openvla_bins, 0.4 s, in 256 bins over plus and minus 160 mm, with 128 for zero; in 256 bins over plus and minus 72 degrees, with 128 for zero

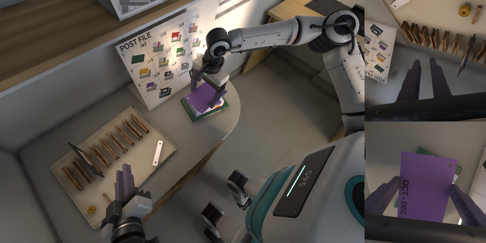R 88 -105 702, -5 45 89, -69 -66 30, 103. L -179 153 509, -34 -49 80, -68 72 15, 19. Camera 1507, 5 -45 -89

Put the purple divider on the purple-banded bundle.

146 111 150 126 140 151 193 66 136 130 106 92 134 38
